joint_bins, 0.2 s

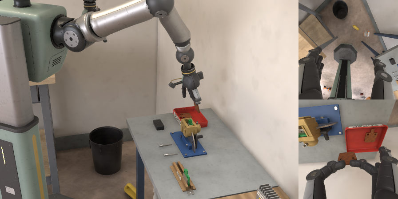R joints 1 119 -39 112 -40 -1 69, 360 -629 139, 16 -20 -97, 78 63 0, 8, tips 0 -15 128, 23 82 144, 0 11 130, -23 80 145. L joints 131 3 -115 96 -63 38 -87, 485 -33 316, 0 0 -100, 0 -100 0, 126, tips 0 76 145, 23 -74 147, 0 -74 147, -23 -74 147. Torso joints 740. Base. Camera -1090 -1027 912, 82 35 -46, 40 -92 1

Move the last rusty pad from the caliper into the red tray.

103 96 159 117 119 90 124 0 128 128 128 128 128 128 128 128 128 128 128 128 128 128 128 128 128 128 128 255 128 128 128 128 128 128 128 128 128 128 128 128 128 128 128 128
